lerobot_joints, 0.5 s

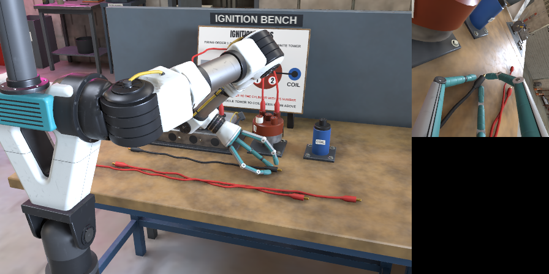R joints 100 26 -137 103 74 -99 -131, 556 -358 17, 2 -81 -58, -87 -31 40, 27, tips 0 -18 199, 18 10 199, -17 12 199. Torso joints 366. Base. Camera -615 -610 699, 84 34 -43, 36 -93 -4
{"j1.pos": 100.2, "j2.pos": 26.0, "j3.pos": -137.0, "j4.pos": 103.2, "j5.pos": 74.0, "j6.pos": -99.3, "j7.pos": -131.1, "grip.pos": 16, "thumb_x.pos": 0.0, "thumb_y.pos": -18.3, "thumb_z.pos": 198.7, "index_x.pos": 18.1, "index_y.pos": 10.1, "index_z.pos": 199.5, "middle_x.pos": -17.0, "middle_y.pos": 12.2, "middle_z.pos": 199.2, "t1.pos": 365.7, "forward.pos": 0.0, "left.pos": 0.0, "turn_left.pos": 0.0}

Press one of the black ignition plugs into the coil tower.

{"j1.pos": 99.8, "j2.pos": 26.3, "j3.pos": -137.1, "j4.pos": 103.2, "j5.pos": 73.9, "j6.pos": -98.9, "j7.pos": -131.3, "grip.pos": 0, "thumb_x.pos": 0.0, "thumb_y.pos": -11.4, "thumb_z.pos": 197.5, "index_x.pos": 8.5, "index_y.pos": 5.4, "index_z.pos": 197.1, "middle_x.pos": -8.6, "middle_y.pos": 4.7, "middle_z.pos": 196.9, "t1.pos": 365.5, "forward.pos": -0.1, "left.pos": 0.0, "turn_left.pos": 0.0}
